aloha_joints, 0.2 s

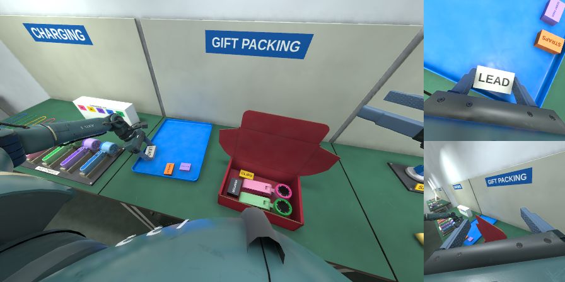R joints 21 28 26 133 -97 79 -12, 425 -235 1212, 70 71 -8, 71 -70 -1, 110. L joints 64 67 -90 69 -63 58 -82, 474 434 819, 14 -40 -91, -94 -33 0, 75. Torso joints 422. Base. Camera 108 21 1353, 69 18 -70, 26 -97 0
[1.125, 1.175, -1.575, 1.209, -1.099, 1.007, -1.434, 0.68, 0.362, 0.496, 0.453, 2.329, -1.688, 1.373, -0.208, 1.00, 0.422, 0.000, 0.000, 0.000]

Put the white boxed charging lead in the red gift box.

[1.123, 1.174, -1.576, 1.207, -1.098, 1.006, -1.436, 0.65, 0.363, 0.496, 0.451, 2.328, -1.689, 1.373, -0.207, 1.00, 0.422, 0.000, 0.000, 0.000]
